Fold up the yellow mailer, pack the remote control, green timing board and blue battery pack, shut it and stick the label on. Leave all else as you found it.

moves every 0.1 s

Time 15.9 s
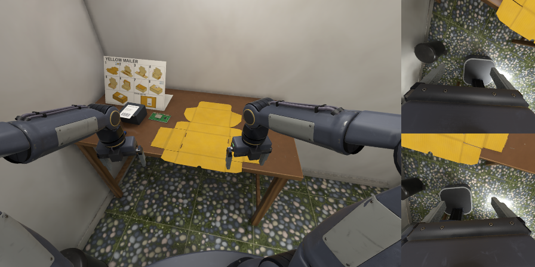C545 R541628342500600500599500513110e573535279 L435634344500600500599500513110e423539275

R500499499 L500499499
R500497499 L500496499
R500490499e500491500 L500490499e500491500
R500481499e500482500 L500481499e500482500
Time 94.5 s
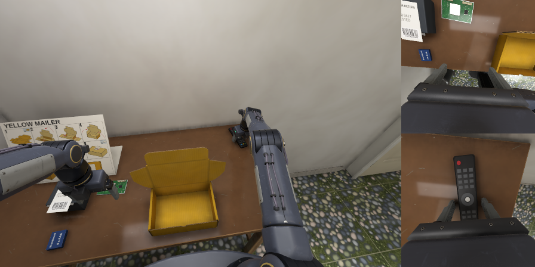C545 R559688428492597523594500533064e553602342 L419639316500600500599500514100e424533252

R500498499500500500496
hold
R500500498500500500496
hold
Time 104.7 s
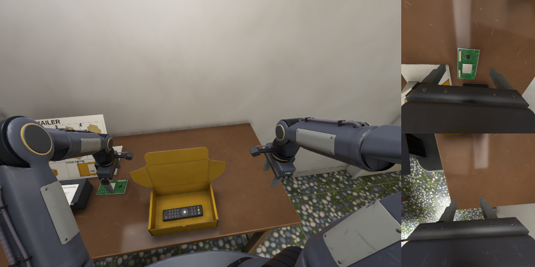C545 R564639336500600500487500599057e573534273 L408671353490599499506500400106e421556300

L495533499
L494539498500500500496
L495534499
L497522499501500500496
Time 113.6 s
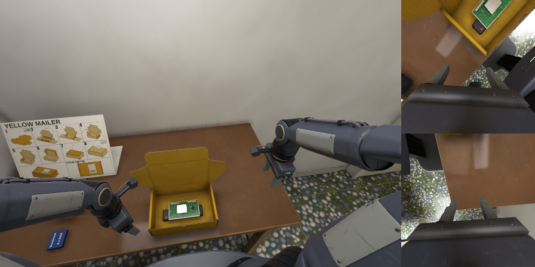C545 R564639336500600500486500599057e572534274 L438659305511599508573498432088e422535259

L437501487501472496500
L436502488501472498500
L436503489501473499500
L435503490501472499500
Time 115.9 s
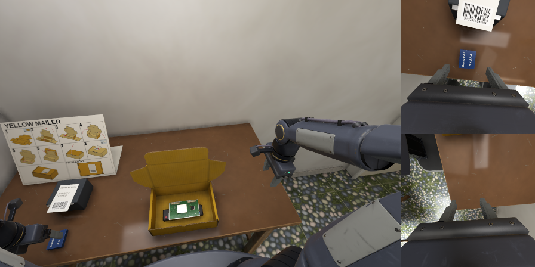C545 R564639336500600500487500599057e573534273 L368671295496598520598500519088e404545265

L500516502500500500497
L499532505
L498540506
L498533506
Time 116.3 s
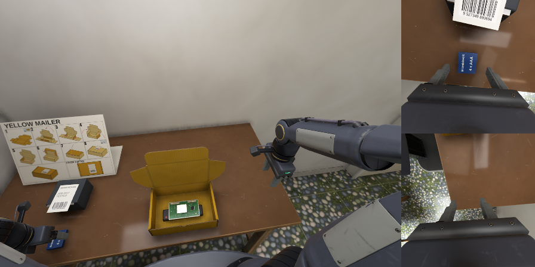C545 R564639336500600500486500599057e573534273 L368679297497598520598499519088e397552270

L500523504500500501497
L500512502
L501504500501500500497
hold
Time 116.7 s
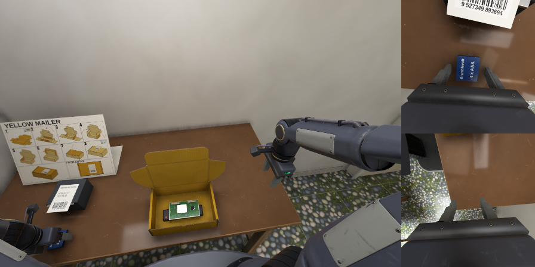C545 R564639336500600500487500599057e573534273 L367688298496598520598500519079e392557271

L500499499500500500497
hold
L501499500500500500497
L501500499
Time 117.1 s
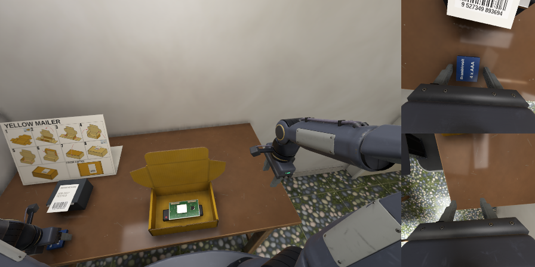C545 R564639336500600500487500599057e573534273 L367688298496598520598500519073e392557271

L501500499500500500497
hold
L500499499500500500497
hold
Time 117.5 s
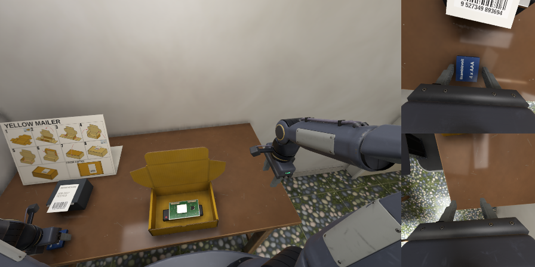C545 R564639336500600500487500599057e573534273 L367688298496598520598500519067e392557271

L500499499500500500497
hold
L501499499500500500497
L501499499
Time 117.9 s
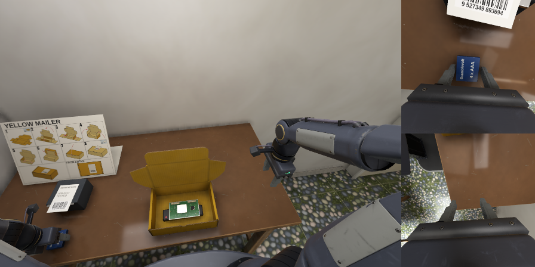C545 R564639336500600500487500599057e573534273 L367688298497598520598500519061e392557271

L501499499500500500497
hold
L500499499500500501497
hold
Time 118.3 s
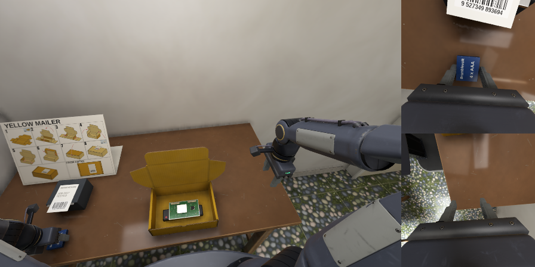C545 R564639336500600500487500599057e573534273 L367688298496598520598500519055e392557271

L501499500501500500497
hold
L501500499500500500497
hold
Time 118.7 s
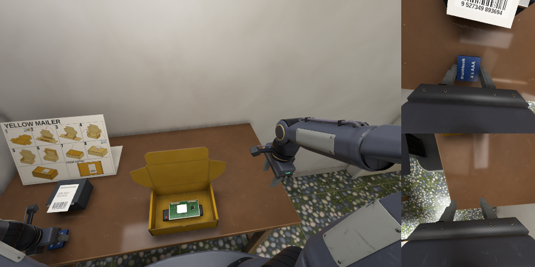C545 R564639336500600500487500599057e573534273 L367688298496598521598500519051e392557271

L501500499500500500497
hold
hold
L501490497
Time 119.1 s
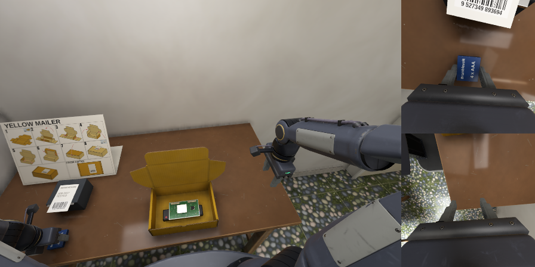C545 R564639336500600500487500599057e573534273 L367688298496598521598500519051e392557271

L502478496
L505457498500500498500
L512444501500500495500
L526444507501500494500
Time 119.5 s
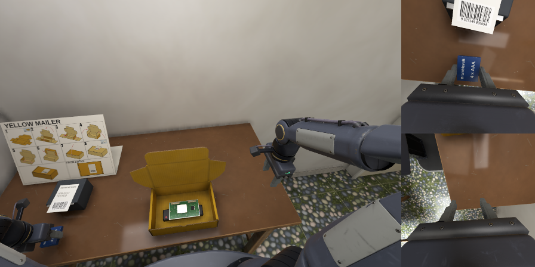C545 R564639336500600500487500599057e573534273 L370673298499598521598497519051e403547267

L542457511501501495500
L555474515501501495500
L564487517500501495500
L567495517500501496500
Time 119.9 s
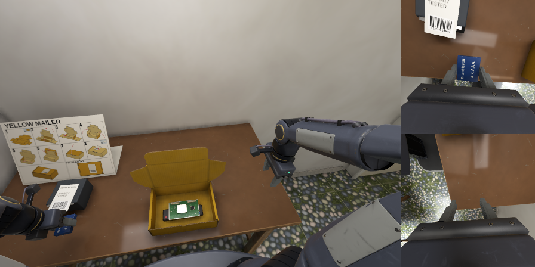C545 R564639336500600500487500599057e573534274 L390661304506597522598490518051e415538259

L566495516501501497500
L566494515501501497500
L566493515501501498500
L567494515500501499500
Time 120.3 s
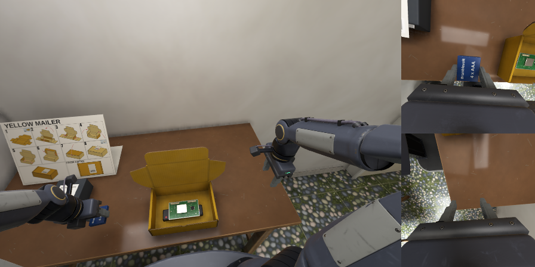C545 R564639336500600500487500599057e573534273 L416659310510597522598487516051e420535257

L568494514500501500500e525494513
L568496514500501501500e534494519
L568497514500501502500
L568498513500501503500
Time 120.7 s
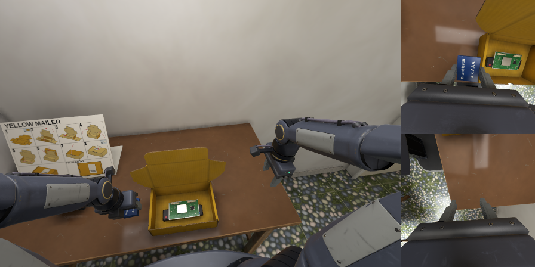C545 R564639336500600500487500599057e572534273 L444658316508597521598489515051e434533265

L567497511500501503500
L569497507500501504500
L567499504500501504500
L559507504500501505500
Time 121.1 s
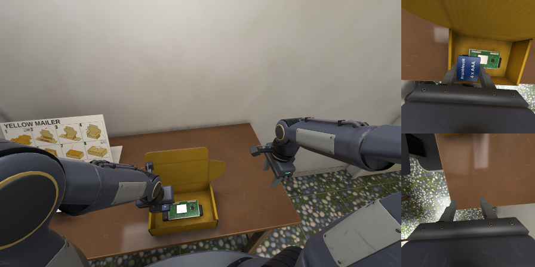C545 R564639336500600500487500599057e572534273 L467657320503598521599494514051e458533268

L548515506500500504500
L531515505500500503500
L515508502
L504502500
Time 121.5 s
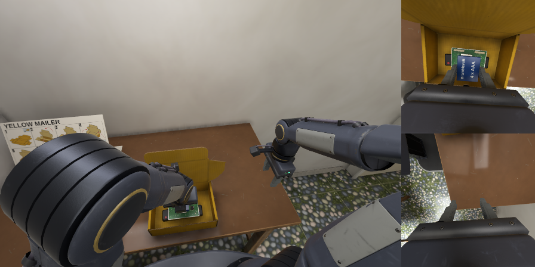C545 R564639336500600500486500599057e572534273 L484662322497598521599501513051e475538271

L501500499
hold
hold
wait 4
L498499499
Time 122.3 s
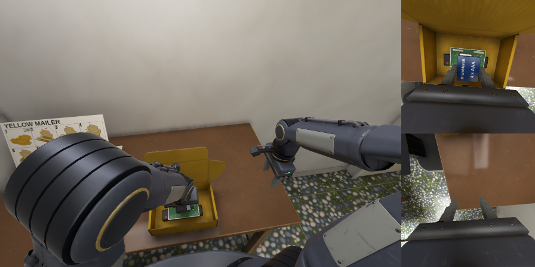C545 R564639336500600500487500599057e572534273 L485662322497598521599500513051e475538271

hold
hold
L499500499
hold
L499503500
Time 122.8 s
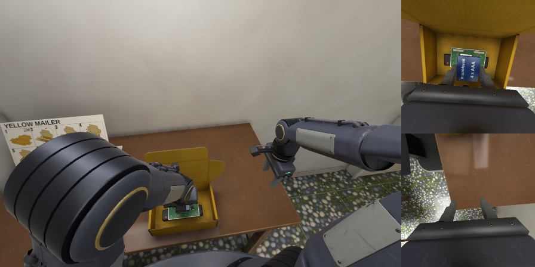C545 R564639336500600500487500599057e572534273 L485662322497598521599500513051e475538271

L496518503
L493534506
L493537505
L497526501
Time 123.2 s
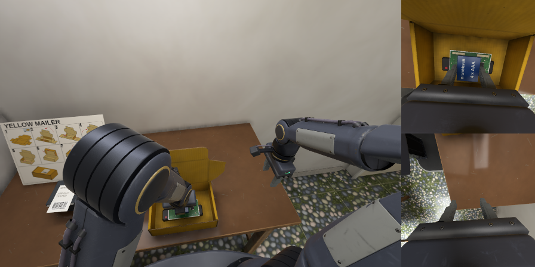C545 R564639336500600500487500599057e572534273 L483673324497598521599500513051e479544282

L499517498
L500513498
L500508499
L500504500500500500513
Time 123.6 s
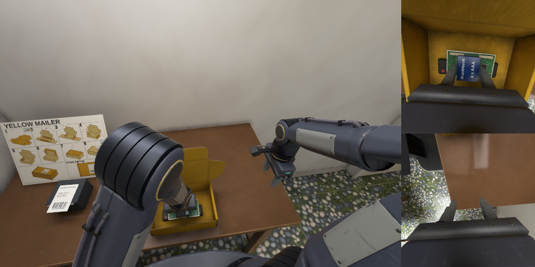C545 R564639336500600500487500599057e572534273 L483679324497598521599500513051e482548287

hold
hold
hold
hold
hold
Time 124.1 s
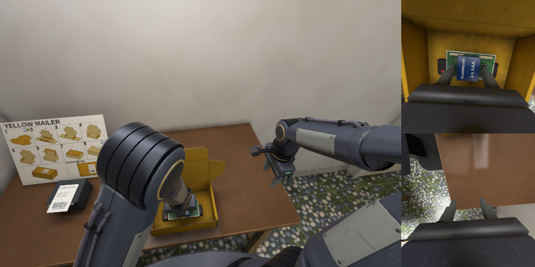C545 R564639336500600500487500599057e572534273 L483680324497598521599500513064e482548287

L499480499
L499462498
L500454496
L496461493499501500500
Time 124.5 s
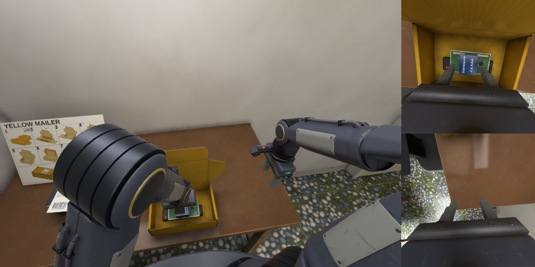C545 R564639336500600500487500599057e572534273 L483668323497598521599500513064e477541277

L476466492497500500500
L454469490495500499500
L441471488493500499500
L439472488492500499500
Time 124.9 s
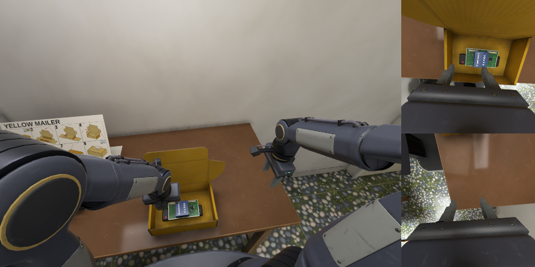C545 R564639336500600500487500599057e572534273 L468655320499599515599499513064e457533268

L441472490491500499500
L440470493491500499500
L440470496492500500500
L444472498494500501500
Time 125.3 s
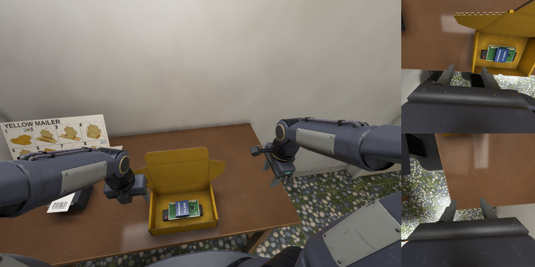C545 R564639336500600500487500599057e572534273 L445643317501600503599499513064e436531258

L462482498
L484493499
hold
L501499500500500500500
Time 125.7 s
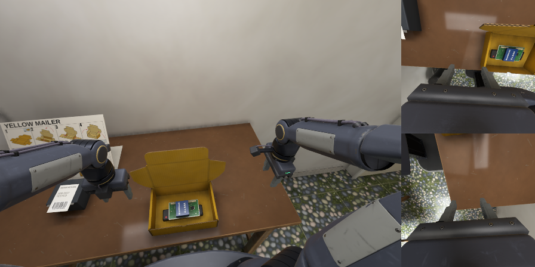C545 R564639336500600500487500599057e572534273 L435639317500600500599500513064e432532255

hold
hold
hold
hold
L501500499
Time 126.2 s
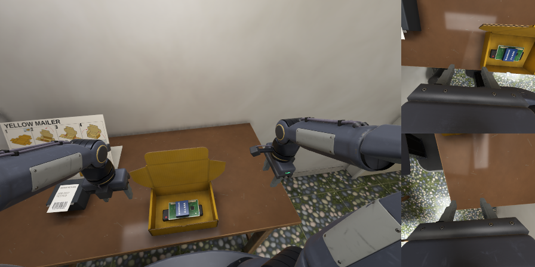C545 R564639336500600500487500599057e572534273 L435639317500600500599500513064e432532255

hold
L501500499
hold
hold
B497500500
